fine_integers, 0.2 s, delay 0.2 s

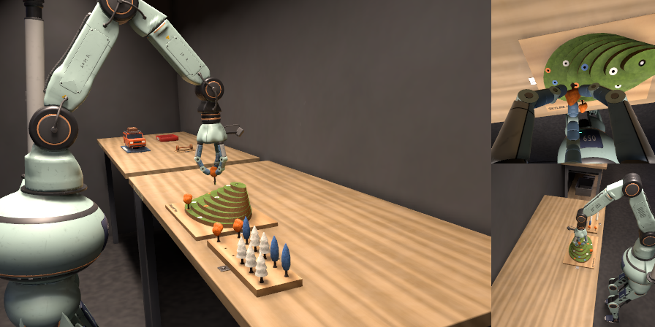R 430 5 120, 0 -1 -100, -63 -77 0, 22, tips 0 -19 146, 16 9 145, -17 10 145. Base. Camera 1 -1280 397, 38 91 -19, 92 -39 -4
43050,453,12047,29520,-10556,84,2215,0,-1935,14555,1598,901,14509,-1688,983,14540,0,0,0

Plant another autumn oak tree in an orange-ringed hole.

44884,6565,7303,30033,-9249,83,770,0,-1202,14218,605,295,13996,-606,371,14002,2,-1,0
